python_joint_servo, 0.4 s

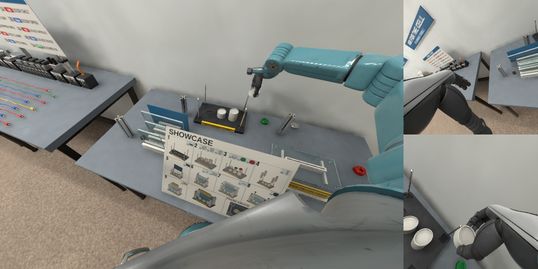R joints 99 63 -103 82 60 -58 62, 588 -473 997, 0 0 -100, 86 -51 0, 43, tips 17 16 124, 24 74 126, 6 73 125. L joints 68 70 -19 118 77 -105 34, 424 378 1212, 0 0 -100, -100 0 0, 96, tips 15 12 123, 21 -106 124, 4 -106 125. Torso joints 340. Base. Head -20 52. Camera 129 -25 1389, 58 -21 -79, -34 -94 0
right.servo_j([1.722, 1.091, -1.804, 1.432, 1.045, -1.011, 1.082])
right.gripper.move(0.043)
right.move_thumb(0.017, 0.016, 0.124)
right.move_index(0.024, 0.074, 0.126)
right.move_middle(0.006, 0.073, 0.125)
left.servo_j([1.180, 1.224, -0.324, 2.064, 1.352, -1.832, 0.595])
left.gripper.move(0.096)
left.move_thumb(0.015, 0.012, 0.123)
left.move_index(0.021, -0.106, 0.124)
left.move_middle(0.004, -0.106, 0.125)
torso.move(0.340)
base.move(0.000, 0.000, 0.000)
head.move(-0.347, 0.906)

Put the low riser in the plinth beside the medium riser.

right.servo_j([1.723, 1.098, -1.804, 1.439, 1.044, -1.010, 1.083])
right.gripper.move(0.028)
right.move_thumb(0.018, 0.044, 0.118)
right.move_index(0.022, 0.060, 0.123)
right.move_middle(0.006, 0.059, 0.121)
left.servo_j([1.182, 1.225, -0.322, 2.071, 1.355, -1.835, 0.601])
base.move(0.058, 0.064, 0.000)
